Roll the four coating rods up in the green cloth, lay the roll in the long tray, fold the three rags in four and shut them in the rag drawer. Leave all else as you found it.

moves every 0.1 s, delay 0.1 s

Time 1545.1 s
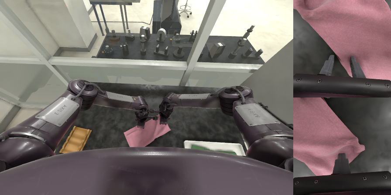C560 R527709320499600500511500599000e577589295 L490709314500600500479500402039e439587300 E500558

hold
hold
R504502498500501499500
hold
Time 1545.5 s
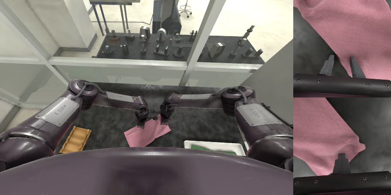C560 R528709319499600500511500599000e578589295 L490709314500600500479500402039e439587300 E500558

hold
hold
R502499498500500499510 L499498499
R502495498500500499512 L499493499500500500503
R500488499500501500500 L499486499500501500500
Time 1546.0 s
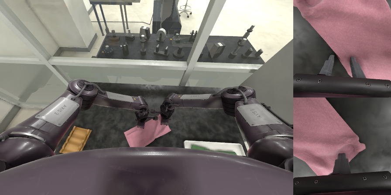C560 R528709319500600500512500599000e579589294 L490709314500600500479500402040e438587300 E500558

R499481499500504500521 L499481500500504500504
R503477499500510500500 L500478501500510500500
R507476498500515500510 L501476501500515500500
R512478496500517499500 L503476503500517500500
